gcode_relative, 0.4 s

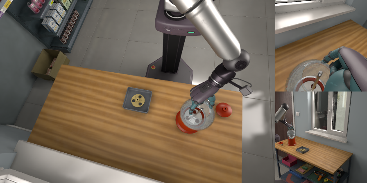R 551 175 291, 34 19 -92, 49 -87 0, 49, tips 16 4 125, 15 91 126, 6 45 63, -10 43 56, -22 42 51. Base. Camera 735 27 939, -31 -20 -93, -23 96 -14

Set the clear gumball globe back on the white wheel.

G91 G1 X-0.7 Y0.3 Z-7.3 A0.0 B0.0 C0.0 S33.8
